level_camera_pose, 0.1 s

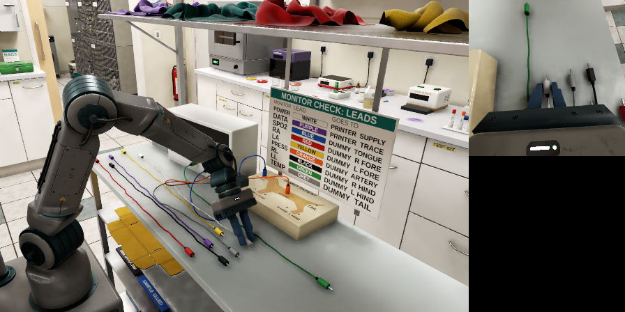R 38 562 747, 36 82 -45, -78 0 -62, 19. Base. Camera 1437, 0 40 92, 100 -1 0
R510640437536582455422500438019 B500500500

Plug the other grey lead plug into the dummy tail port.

R509639436536581454422500438027
